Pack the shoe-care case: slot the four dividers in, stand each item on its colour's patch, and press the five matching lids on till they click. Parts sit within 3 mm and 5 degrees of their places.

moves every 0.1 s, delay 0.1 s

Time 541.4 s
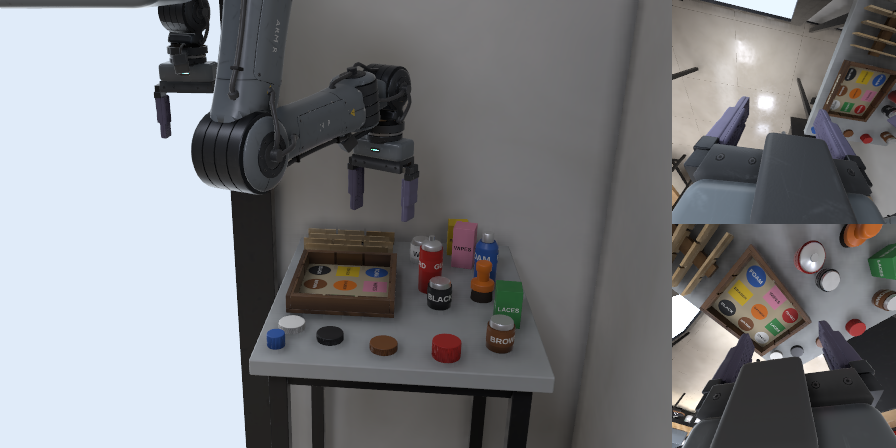C520 R522598523500600500582500443094e474550447 L436570547500600500600500491094e388444561

R496514512500507500460
R493518524500514500460
R491519534500521500500
R489520542500526500500
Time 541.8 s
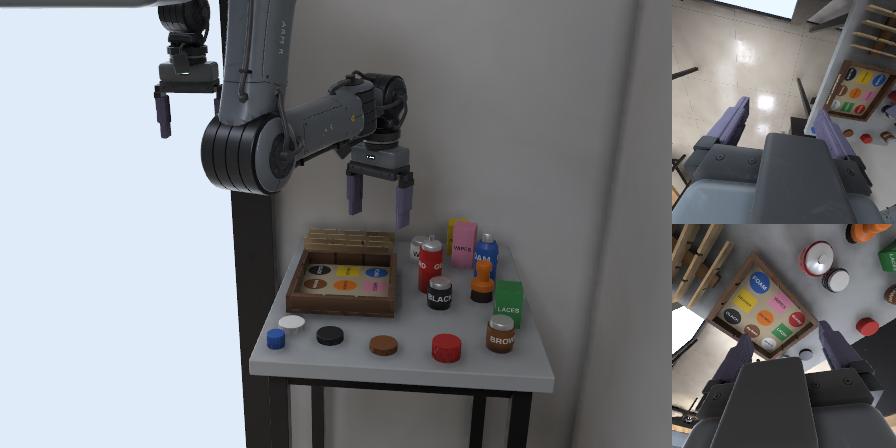C520 R519605533500600500568500427084e480552452 L436570547500600500600500491094e388444561

R487521545500528500460
R486521546501529500460
R486521546501529500460
R487521545500528500500
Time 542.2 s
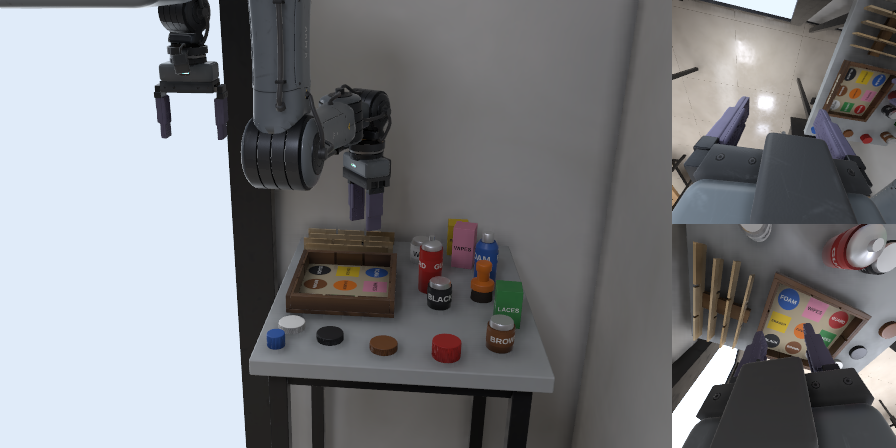C520 R514614551500600500536500407043e487555468 L436570547500600500600500491094e388444561

R487520544500527500500
R488519538501524500500
R490517530501519500500
R494515519500513500500
